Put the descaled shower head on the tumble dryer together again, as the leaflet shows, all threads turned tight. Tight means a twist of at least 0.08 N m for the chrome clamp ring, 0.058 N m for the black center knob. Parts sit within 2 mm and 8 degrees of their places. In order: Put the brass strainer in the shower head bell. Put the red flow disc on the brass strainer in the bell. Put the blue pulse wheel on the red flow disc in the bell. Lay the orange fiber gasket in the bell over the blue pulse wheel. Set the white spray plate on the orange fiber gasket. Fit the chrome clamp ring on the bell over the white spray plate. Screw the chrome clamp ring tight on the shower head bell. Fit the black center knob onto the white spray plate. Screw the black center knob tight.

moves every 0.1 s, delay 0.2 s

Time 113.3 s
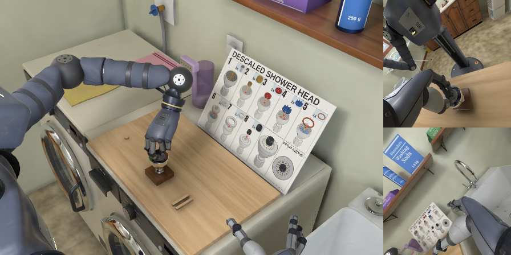C540 R531652363492510599600507507096t515488623i521606624m504606625r487607622l472604602e485723303 L474701462501600499559500581013t516468624i524440625m506441625r490457556l478459551e412648486

L500499501502522500500
hold
Lt499486496i499505499m499509496
Lt499489497i499503500m499508497
Li499504499
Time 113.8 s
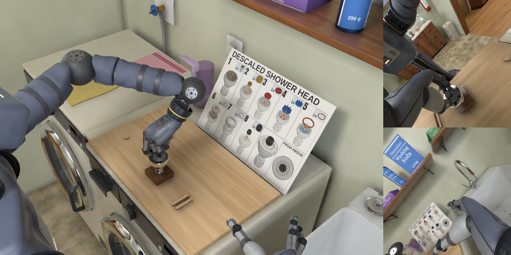C540 R531652363492510599600507507096t515488623i521606624m504606625r487607622l472604602e485723303 L474701462500600500590500544013t515468624i524440625m507440625r490457556l478459551e423641480

Lt499491497i499503499m499506497
L500500500500502500500t500496499i500501499m500503499
L500500500500503500500t500501500i500499500m500499500
L500500500500500500500t500502500i500498500m501498500
L500500500500495500500t500503500i500497500m500497500
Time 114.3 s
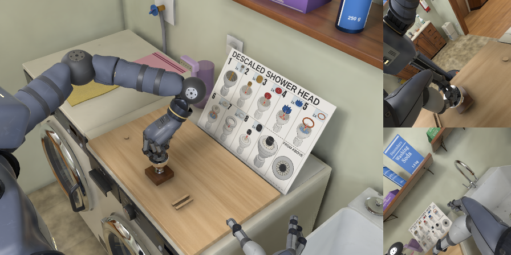C540 R531652363492510599600507507096t515488623i521606624m504606625r487607622l472604602e485723303 L474701462500600500590500543014t515469624i524440625m506440625r490457556l478459551e423641480

L500500500500485500500t500504500i500496500m500496500e493500504
L500500500500474500500t500503500i500495500m500494500r500502503l500501503
L499500501500461500500i500496500m500496500r500502507e478501512
L499500501500451500500r500500505l501502506
L499499501500447500500r500500503e461499517
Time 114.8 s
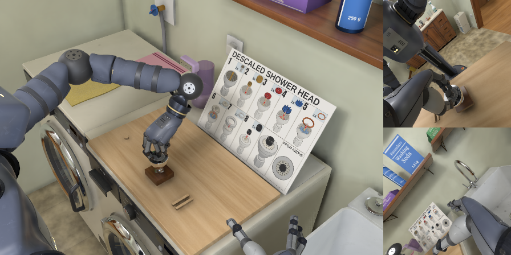C540 R532653363492510599600507507096t515488623i521606624m504606625r487607622l472604602e485723303 L474701462500600500569500573025t515474624i524434625m506433625r490459559l478459553e418641483

L499500501500446499500r500500502l500500503
L499499500500445499500r500500502l500500502e451496515
L499499500499445499500r500500502l500500502
L499499500499445499500r500500502e450493508
L499499500500446499500
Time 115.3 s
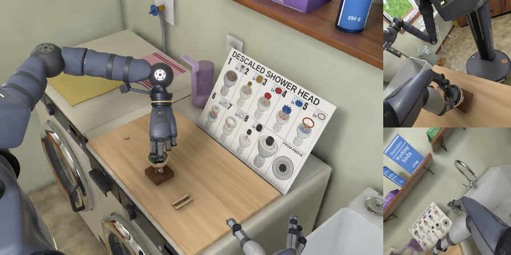C540 R531652363492510599600507507096t515488623i521606624m504606625r487607622l472604602e485723303 L474701462499600501485499599026t515474624i524433625m506433625r490459563l478460558e400641489

L500499499500452499500e464486500
L500500498500458499500r500501501e477479496
L500499499500462500500
L500499499500466500500e493473493
L499500499499469500500e496481495
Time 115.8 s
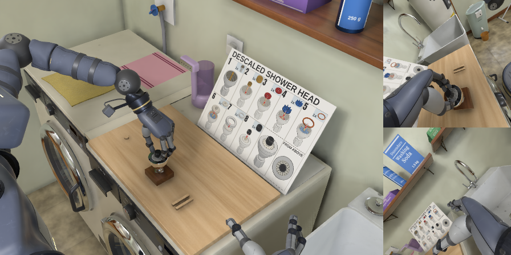C540 R531652363492510599600506507096t515488623i521606624m504606625r487607622l472604602e485723303 L474701462499600501410499544026t515474624i524433625m506433625r490460566l478461559e378631490

L499500499499470500500e498494498
L500500500500469500500e500507502
L501500500500465500500e505517505
L501500500500461500500e511521506
L501500500500457500500e523519504
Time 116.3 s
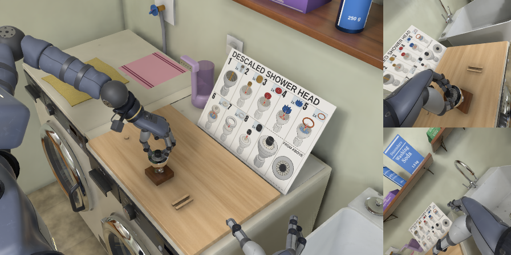C540 R531652363492510599600506507096t515488623i521606624m504606625r487607622l472604602e485723303 L473701462499600500400499494026t515474624i524433625m506433625r490460566l478461559e377628489

L501499500500451500500
L501499500500446500500
L501500499501445500500
L501501499500445501500e557488482
L501501500500445501500
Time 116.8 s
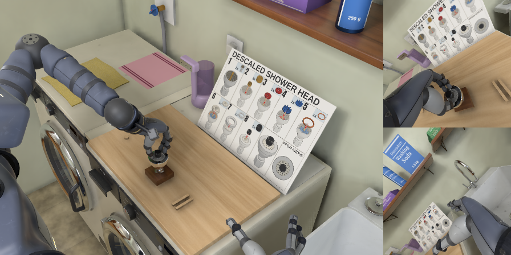C540 R531652363492510599600506507096t515488623i521606624m504606625r487607622l472604602e485723303 L473701462501600499450500414026t515474624i524433625m506433625r490460566l478461559e398634489

L500500500500444501500e547490478
L499500499500444502500e542482474
L500499499500457501500e529481478
L501499499500479500500
hold
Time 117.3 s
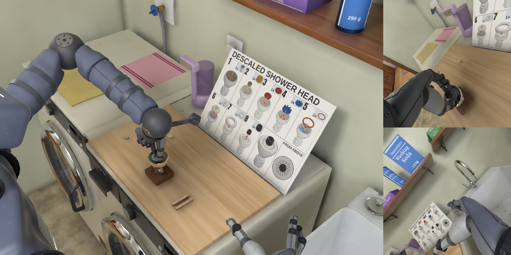C540 R531652363492510599600507507096t515488623i521606624m504606625r487607622l472604602e485723303 L474701462500600500537500407026t515474624i524433625m506433625r490460566l478461559e418628480

hold
hold
Lt500495500i499504500m500505500
hold
Li500504500m500506500
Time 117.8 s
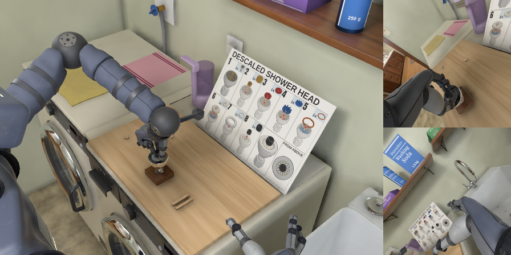C540 R531652363492510599600506507096t515488623i521606624m504606625r487607622l472604602e485723303 L474701462500600500546500411026t515474624i524433625m506433625r490460566l478461559e421626477

Lt500496500i500504500m500501499
Lt500496500i500504500
Lt500501500i500504500
Lt500497499i500501499m500502499
Lt501490497i499504498m500506498r500500499l500500499
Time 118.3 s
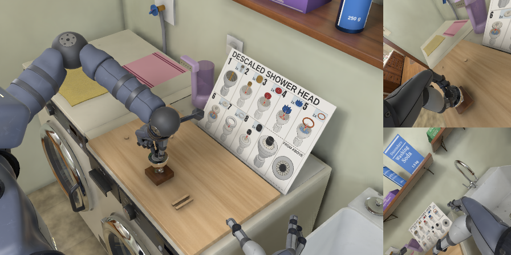C540 R531652363492510599600507507096t515488623i521606624m504606625r487607622l472604602e485723303 L474701462500600500546500411016t515469625i524438625m506436625r490460566l478461559e421626477

Lt501485496i499505498m500507498r500500497l501500497
Lt501489497i499504499m499505499
L500499500500504500500t501488496i499505498m499506498r500500497
L500499500500511500500r500500497l501500498
L499500501500524500500i499506498l500500498
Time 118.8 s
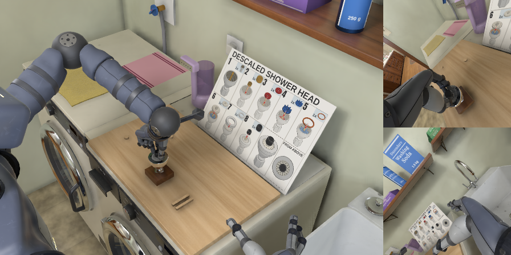C540 R532652363492510599600507507096t515488623i521606624m504606625r487607622l472604602e485723303 L474701462500600500544500410014t515467624i524438625m506438625r490460563l479461556e421626477

L499500501500539500500r500500497l500500498
L499499500500548500500m500506498r500500497l500500498e468494514
L499499500500551499500t501486496i499506499m500507498l500499498
L499500500500551499500t501485495i499507498m500507497r500499498l500499498e454501517
L499500501500551500500t501483495i499508498m500508497
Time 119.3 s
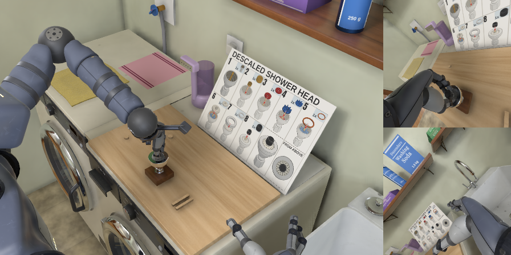C540 R531652363492510599600506507096t515488623i521606624m504606625r487607622l472604602e484723303 L474701462500600499475499403014t515467624i524439625m506438625r490460559l479460553e407625483

L500500500500551500500t501483494r500499498l500499499
L500500501500551499500r499499499l500499499e451511510
L499500501500548499500
L500499501500542500500
L500500501499538500500i498508497m500509496r500498499
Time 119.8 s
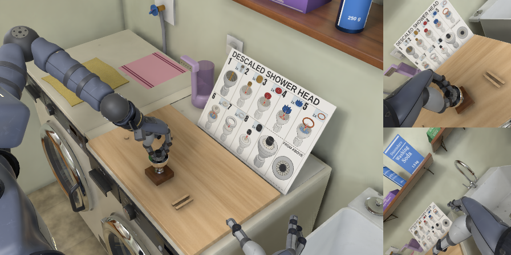C540 R531652363492510599600506507096t515488623i521606624m504606625r487607622l472604602e485723303 L473701462499600500411500455013t515467624i524439625m506438625r490459557l478459552e386628489

L501500501499536500500
L501499501500534499500
L501499501500533499500e496522505
L501499501500535500500e500533507
L500500501500538500500e507536506
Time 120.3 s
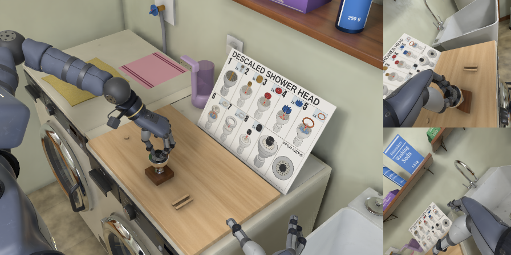C540 R531652363492510599600506507096t515488623i521606624m504606625r487607622l472604602e485723303 L473701462500600501402500522013t515467624i524439625m506438625r490457556l478459551e376632490

L500500501500540500500e515533504
L500500500500545500500
L500500499500549500500
L501500499500551500500
L501500500501552500500e546503492
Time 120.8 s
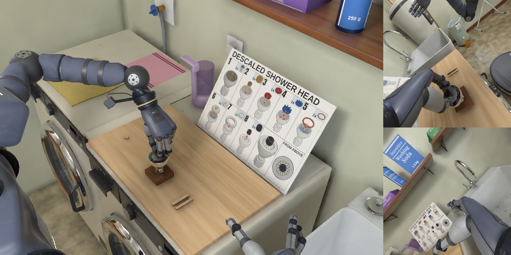C540 R531652363492510599600506507096t515488623i521606624m504606625r487607622l472604602e484722303 L473701462500600500452500588013t515467624i524439625m506438625r490457556l478459551e387649492

L501500500501552499500
L501500500501552500500e546494486
L501500499501552500500
L501500500501552500500e540493483
L501500500502552500500e535483482
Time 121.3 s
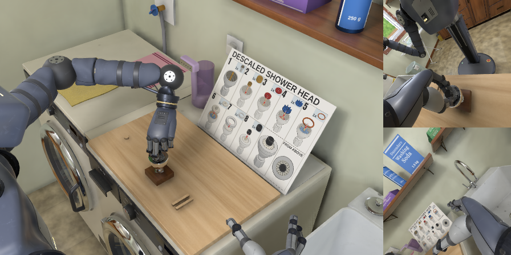C540 R531652363492510599600507507096t515488623i521606624m504606625r487607622l472604602e484723303 L474701462501600499544500590013t515467624i524439625m506438625r490457556l478459551e411650487

L500500500502549500500e530468481
L500499500502531501500
hold
Lt500484495
hold
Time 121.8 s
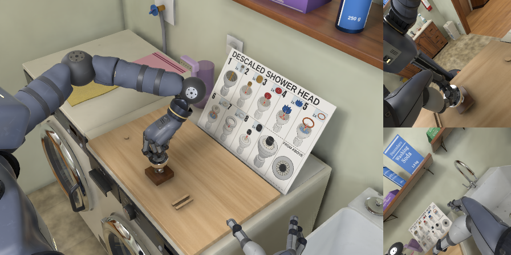C540 R532653363492510599600507507096t515488623i521606624m504606625r487607622l472604602e485723303 L474701462500600499590501544013t515467624i524439625m506438625r490457556l478459551e422641480

hold
hold
hold
L500499500t500489497i499505499m500506498
hold
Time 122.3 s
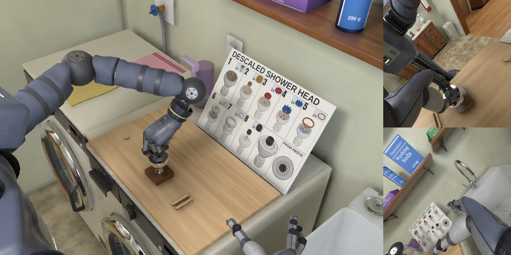C540 R532652363492510599600507507096t515488623i521606624m504606625r487607622l472604602e485723303 L474701462500600500590500544013t514467624i523439625m506438625r490457556l478459551e423641480

hold
hold
L500499499500502499500t500494498i500502499m500503498
L500499500500504499500t501500500i500500499m500501500
L500500500500500500500t500502500i500498500m500499500
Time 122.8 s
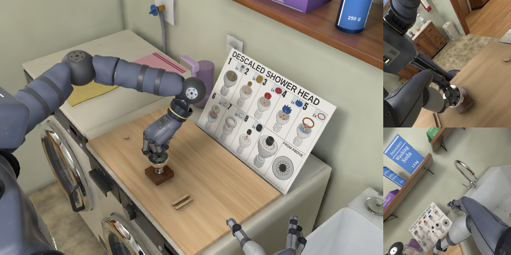C540 R532652363492510599600507507096t515488623i521606624m504606625r487607622l472604602e485723303 L474701462500600500590500543014t514467624i524439625m506438625r490457556l478459551e423641480

L500500500500494500500t500503500i500497500m500497500
L500500500500484500500t500503500i500496501m500496500e493500504
L500500500500473500500t500503500i500496500m500496500
L499500501500460500500m500498500e478500512
L499500501500451500500t500502500r500501501l500500501
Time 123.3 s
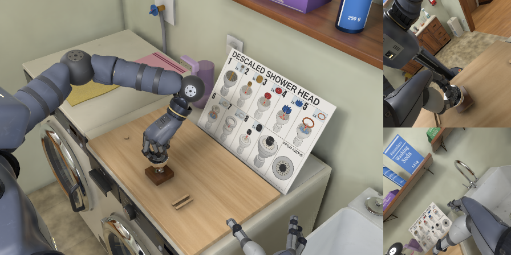C540 R532652363492510599600507507096t515488623i521606624m504606625r487607622l472604602e485723303 L474701462500600500583500556021t514471624i524435625m507434625r490457556l478459551e422641481

L499499501499447500500r500503503e461499517
L499500500499446499500r500502506l501502505
L499499500500445499500r500500505l500501503
L499499500500445500500t501501500r500500504l501503504e451494511
L499499500499446500500l501502503
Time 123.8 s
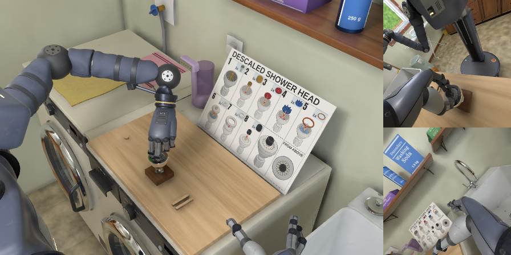C540 R531652363492510599600507507096t515488623i521606624m504606625r487607622l472604602e485723303 L474701462500600501505499600025t514473624i524433625m507433625r490459560l478460554e405641488

L499499500500447499500r500500502l501501503
L499500499500453499500r500500502e466486500
L500499499500459499500r500500502
L500499499500463499500r500500502l500500501e485476495
L500500499500466500500
